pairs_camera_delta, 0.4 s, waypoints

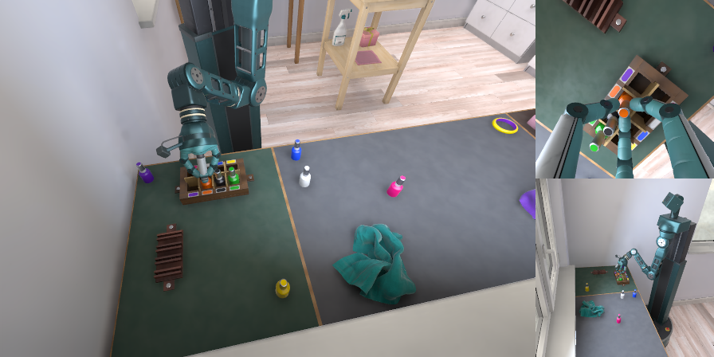R -176 -12 688, -2 75 66, -30 -63 71, 18, tips 0 -18 151, 15 9 151, -15 9 152. Base. Camera 622, -1 -59 -80

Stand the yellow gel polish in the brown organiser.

position x=+1 y=-10 z=-15 grip=+5 thumb thumb_x=+0 thumb_y=-3 thumb_z=+1 index index_x=+3 index_y=+1 index_z=+1 middle middle_x=-3 middle_y=+1 middle_z=+0 | base forward=+0 left=+0 turn_left=+0.0
